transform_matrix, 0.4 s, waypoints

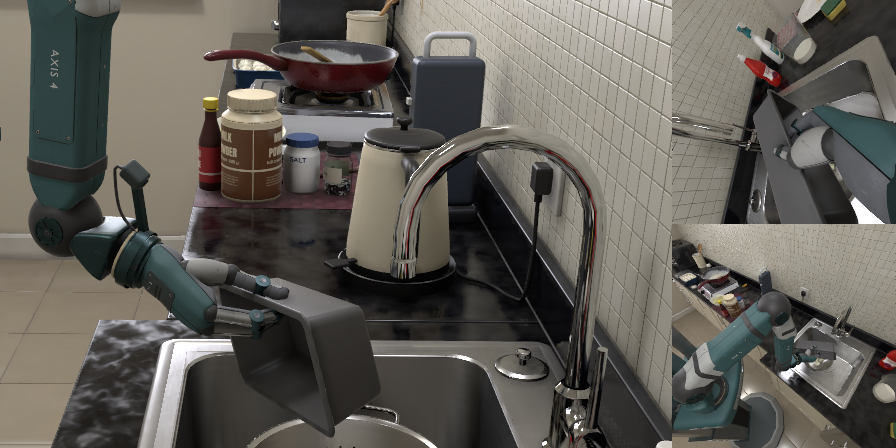R 530 267 1044, 49 87 -6, 72 -45 -53, 0, tips 21 53 121, 20 68 124, 6 54 124. Camera 1223 -440 1475, -62 71 -34, 75 67 4
matrix: 0.483 0.723 0.494 0.530 -0.216 -0.448 0.867 0.267 0.848 -0.526 -0.061 1.044; gripper: 0.000; thumb: 0.021 0.053 0.121; index: 0.020 0.068 0.124; middle: 0.006 0.054 0.124

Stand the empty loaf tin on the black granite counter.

matrix: 0.472 0.810 0.348 0.469 0.091 -0.437 0.895 0.277 0.877 -0.391 -0.281 1.080; thumb: 0.009 0.074 0.107; index: 0.021 0.055 0.120; middle: 0.005 0.039 0.114
